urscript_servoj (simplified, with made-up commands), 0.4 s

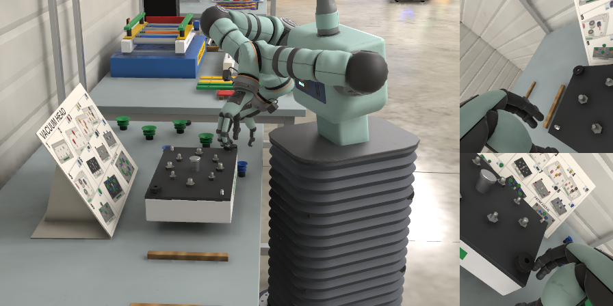R joints 121 10 -92 104 -136 119 -70, 361 86 123, 0 0 -100, 83 -55 0, 45, tips 12 12 104, 19 71 105, 5 67 105. L joints 96 84 -73 127 109 -117 142, 471 290 219, 0 0 -100, -77 -64 0, 38, tips 13 -14 105, 20 -65 106, 5 -64 105. Torso joints 218. Base. Camera 1005 1622 750, -34 -86 -37, -93 37 0
right: servoj([2.1077, 0.1705, -1.6089, 1.8083, -2.3717, 2.0740, -1.2166])
right: rq_move(113)
right: set_thumb([0.012, 0.012, 0.104])
right: set_index([0.019, 0.071, 0.105])
right: set_middle([0.005, 0.067, 0.105])
left: servoj([1.6746, 1.4732, -1.2797, 2.2218, 1.8959, -2.0471, 2.4836])
left: rq_move(135)
left: set_thumb([0.013, -0.014, 0.105])
left: set_index([0.020, -0.065, 0.106])
left: set_middle([0.005, -0.064, 0.105])
set_torso([0.218])
set_base([0.000, 0.000, 0.0000])

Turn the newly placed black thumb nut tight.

right: servoj([2.1233, 0.1011, -1.6022, 1.7113, -2.3517, 2.0686, -1.2450])
right: rq_move(128)
right: set_index([0.019, 0.062, 0.105])
left: servoj([1.6698, 1.4719, -1.2787, 2.2150, 1.8908, -2.0420, 2.4759])
left: set_thumb([0.014, -0.014, 0.105])
set_base([0.000, 0.000, -0.0002])
